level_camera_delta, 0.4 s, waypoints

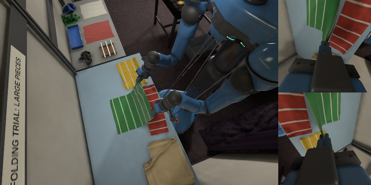R -36 816 456, -43 88 -19, -83 -47 -31, 6. L 58 830 218, -45 88 -14, 83 47 29, 2. Base. Camera 1826, -4 91 41, 100 4 0

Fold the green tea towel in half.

R499500500501500500495 L498500499500500500499 B500500500
